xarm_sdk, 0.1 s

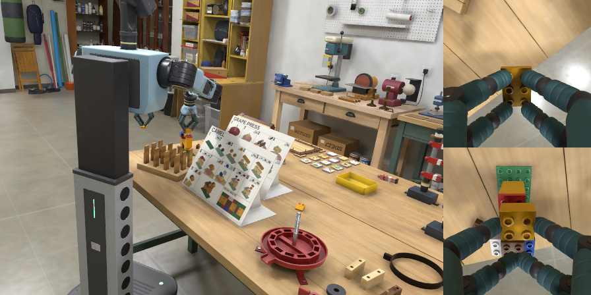R 560 12 932, 10 10 -99, -72 69 0, 25, tips 18 -20 131, 19 21 131, -19 6 126, -19 -5 126. L 428 204 951, 0 0 -100, -39 92 0, 8, tips 19 11 130, 19 -13 130, -19 -12 129, -19 12 130. Base. Camera -1129 -950 1501, 86 38 -33, 43 -90 7
right.set_servo_cartesian([560.2, 12.4, 932.4, -179.9, 8.1, -133.5])
right.set_gripper_position(189)
right.move_thumb(18.5, -19.7, 130.7)
right.move_index(18.6, 21.3, 130.7)
right.move_middle(-18.6, 5.8, 126.1)
right.move_ring(-18.6, -4.6, 125.9)
left.set_servo_cartesian([428.3, 203.9, 950.6, 179.9, 0.0, -157.2])
left.set_gripper_position(61)
left.move_thumb(18.7, 11.3, 129.7)
left.move_index(18.6, -12.9, 129.6)
left.move_middle(-18.6, -12.2, 129.3)
left.move_ring(-18.6, 12.1, 129.6)
base.move(0.0, 0.0, 0.0)

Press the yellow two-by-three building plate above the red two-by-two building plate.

right.set_servo_cartesian([560.7, 11.7, 931.5, -179.8, 8.1, -133.8])
right.set_gripper_position(76)
right.move_thumb(18.2, 2.5, 121.5)
right.move_index(15.6, -14.7, 110.7)
right.move_middle(-18.6, -11.3, 116.0)
right.move_ring(-18.6, 11.4, 115.9)
left.set_servo_cartesian([428.6, 204.0, 950.4, 179.9, 0.0, -157.2])
left.set_gripper_position(0)
left.move_thumb(18.7, 1.4, 125.6)
left.move_index(18.6, 2.6, 122.6)
left.move_middle(-18.6, 2.3, 122.8)
left.move_ring(-18.6, -3.3, 122.6)
base.move(0.0, 0.1, 0.0)
